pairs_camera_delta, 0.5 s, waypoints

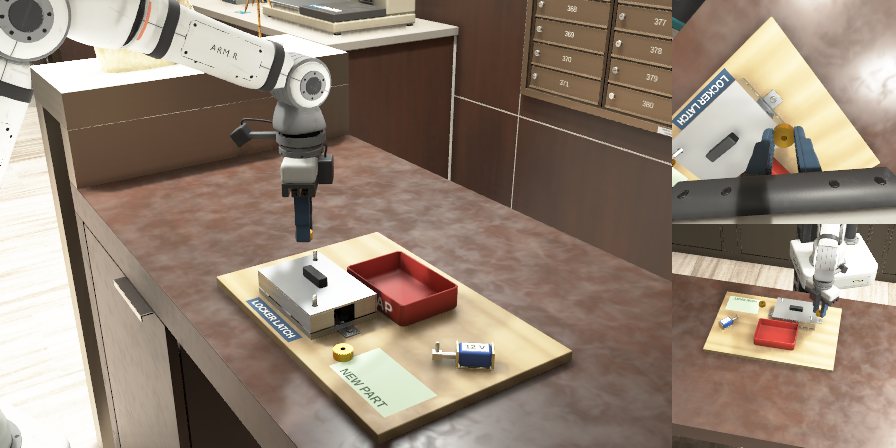R -47 8 1136, 2 92 40, 6 -40 91, 22. Camera 560, -2 -91 -40

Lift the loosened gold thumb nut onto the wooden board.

position x=-27 y=+32 z=+53 rotation rx=+0.5 ry=+39.9 rz=+17.6 grip=-22
